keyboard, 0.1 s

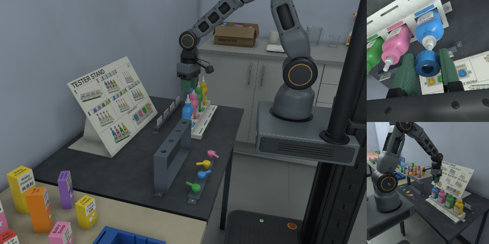R 30 407 1160, 0 100 0, -53 0 -85, 32. Base. Camera 609, 1 44 90, 100 -2 0

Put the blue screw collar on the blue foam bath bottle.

> f7 x9
